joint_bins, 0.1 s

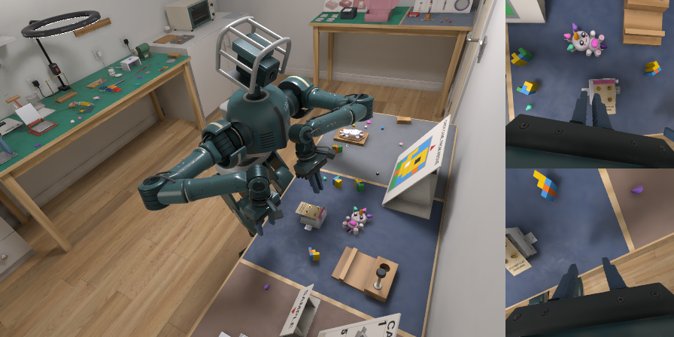R joints 129 76 -118 126 -77 93 -132, 344 -315 86, 1 0 -100, 0 -100 0, 45. L joints 98 -1 -81 98 80 -100 98, 387 -95 112, 33 0 -94, 0 -100 0, 11. Torso joints 247. Base. Camera 826 -714 859, -60 48 -64, 70 70 -13

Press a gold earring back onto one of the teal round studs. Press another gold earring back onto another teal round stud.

128 128 128 128 128 128 128 105 135 135 125 131 135 132 126 101 128 128 128 128
